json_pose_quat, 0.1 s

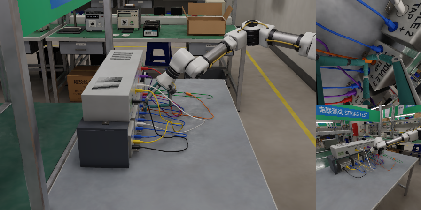R 857 -283 820, 58 -3 -82, 81 -6 58, 12, tips 0 -16 168, 8 -4 195, -10 -3 196. Base. Camera 736 1152 1460, 4 -92 -40, -100 -4 0
{"arm": {"position": [0.857, -0.283, 0.820], "rotation": [0.219, 0.696, 0.651, 0.210], "gripper": 0.012, "thumb": [0.000, -0.016, 0.168], "index": [0.008, -0.004, 0.195], "middle": [-0.010, -0.003, 0.196]}, "base": [0.000, 0.000, 0.000]}

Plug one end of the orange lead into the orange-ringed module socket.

{"arm": {"position": [0.876, -0.282, 0.823], "rotation": [0.219, 0.695, 0.651, 0.211], "gripper": 0.016, "index": [-0.013, -0.005, 0.187], "middle": [0.011, -0.005, 0.188]}}
